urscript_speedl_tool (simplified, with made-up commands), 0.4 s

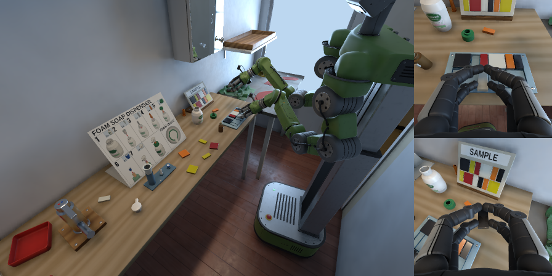R 154 555 1227, -76 64 9, 12 0 99, 0, tips 18 -8 143, 18 6 143, -18 17 146, -18 -17 146. L 214 646 1038, -64 64 42, 56 1 83, 0, tips 18 7 145, 18 -6 143, -18 -16 147, -18 17 147. Base. Camera 712, -1 63 77, 100 2 0

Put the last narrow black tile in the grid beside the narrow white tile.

right: speedl(in_tool([0.000, 0.000, 0.000, 0.00, 0.00, 0.00]), a=5)
right: rq_move(255)
right: set_thumb([0.000, 0.000, 0.000])
right: set_index([0.000, 0.000, 0.000])
right: set_middle([0.000, 0.000, 0.000])
right: set_ring([0.000, 0.000, 0.000])
left: speedl(in_tool([-0.003, 0.002, 0.017, 0.00, 0.00, 0.00]), a=5)
left: rq_move(248)
left: set_thumb([0.000, 0.016, 0.006])
left: set_index([0.000, -0.022, 0.010])
left: set_middle([0.000, -0.021, 0.010])
left: set_ring([0.000, 0.021, 0.010])
set_base([0.000, 0.000, 0.000])
